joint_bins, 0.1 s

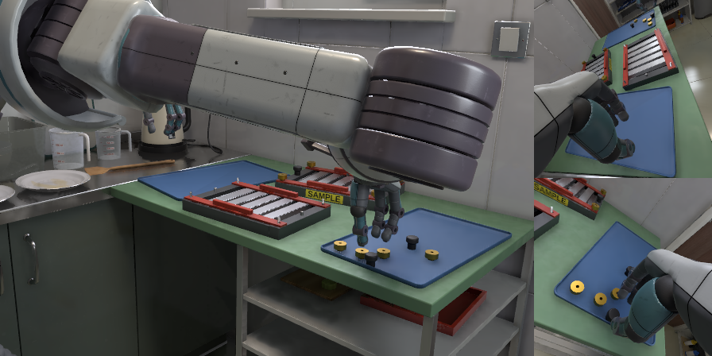R joints 83 83 -74 131 42 -57 62, 581 -358 75, 0 1 -100, 100 -1 0, 35, tips 22 31 153, 30 86 155, 6 86 155. L joints 88 80 -63 105 112 -63 -49, 627 421 165, 0 0 -100, -41 91 0, 35, tips 21 -30 154, 30 -85 154, 5 -86 154. Torso joints 435. Base. Camera -315 -945 477, 69 67 -27, 71 -71 2

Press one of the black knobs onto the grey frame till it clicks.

128 128 128 128 128 128 128 76 128 128 128 128 128 128 128 128 128 128 128 128 128 128 128 128 74 128 128 128 128 128 128 128 128 128 128 128 128 128
